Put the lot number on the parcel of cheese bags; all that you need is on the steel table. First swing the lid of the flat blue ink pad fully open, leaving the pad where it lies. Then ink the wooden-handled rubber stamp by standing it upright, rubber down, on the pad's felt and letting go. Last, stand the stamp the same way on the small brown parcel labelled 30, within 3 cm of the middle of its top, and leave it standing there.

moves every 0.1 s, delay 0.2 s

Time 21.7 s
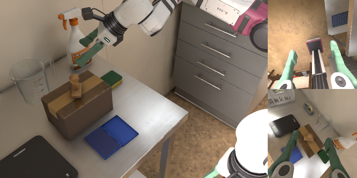C545 R461627414427568499499500600080e541596462 L548640310500600500426500568100e606603315

hold
hold
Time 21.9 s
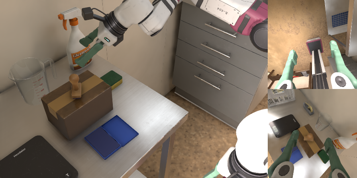C545 R461627414427568499499500600080e541597462 L549640310500600500426500568100e606603315

hold
hold
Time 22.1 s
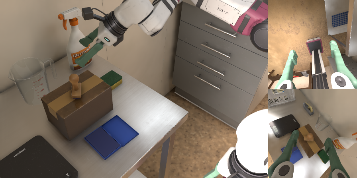C545 R461627414427568499499500600080e541597462 L549640310500600500426500568100e606603315

hold
hold
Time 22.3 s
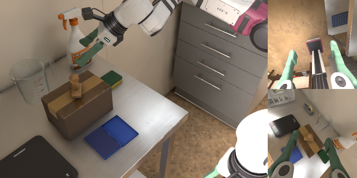C545 R461627414427568499499500600080e541597462 L548640310500600500426500568100e606603315

done
